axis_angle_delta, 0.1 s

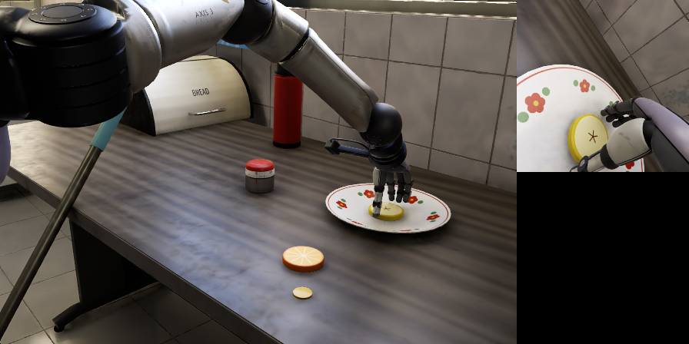R 445 -596 776, 0 0 -100, 79 -61 0, 77, tips 13 -5 105, 18 84 106, 3 84 106, -10 84 102. Camera -427 -320 1156, 94 -4 -34, -4 -100 1

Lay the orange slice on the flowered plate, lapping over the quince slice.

position: -1.5 1.6 3.4; rotation: -0.38 0.92 -0.02 0.1; gripper: 7.7; thumb: 0.0 0.0 0.0; index: 0.0 0.0 0.0; middle: 0.0 0.0 0.0; ring: 0.0 0.0 0.0
